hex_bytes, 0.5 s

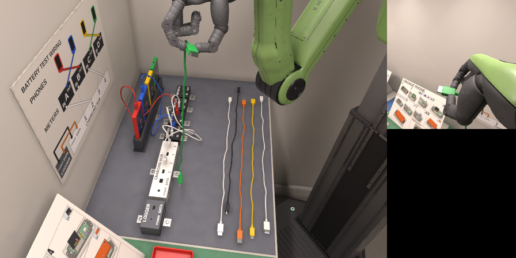R -8 284 430, -22 80 -55, -94 -33 -11, 3, tips 18 34 106, 19 59 109, 6 44 63, -10 42 56. Base. Camera 824, 0 73 69, 100 0 0

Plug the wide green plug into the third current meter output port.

7B47CF87C800800800FFF800800800800800800800800800800800800800800800
